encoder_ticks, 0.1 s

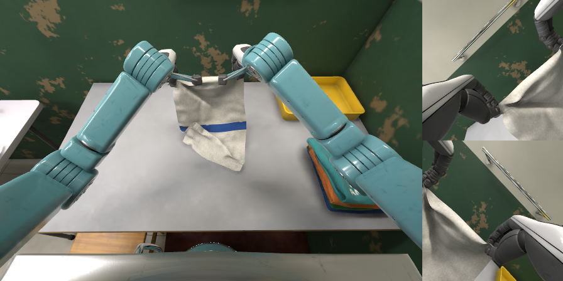R joints 54 15 -45 98 9 -80 40, 615 -82 232, 31 0 -95, 95 11 31, 0, tips 16 43 122, 21 57 124, 5 57 124. L joints 48 14 -40 105 -1 -89 47, 593 112 231, 31 1 -95, -95 -12 -30, 0, tips 14 -42 123, 17 -56 125, 5 -54 124. Torso joints 330. Base. Head 0 56. Camera 131 0 594, 56 0 -83, 0 -100 0
2667,2222,1538,3160,2149,1143,2504,0,16,43,122,21,57,124,5,57,124,2595,2205,1597,3239,2036,1036,2578,0,14,-42,123,17,-56,125,5,-54,124,330,0,0,2048,2048,2687

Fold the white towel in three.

2680,2220,1544,3185,2127,1124,2510,0,18,61,113,20,44,119,5,51,121,2615,2205,1600,3252,2032,1039,2565,0,19,-63,113,19,-38,117,5,-49,121,330,0,0,2048,2048,2686
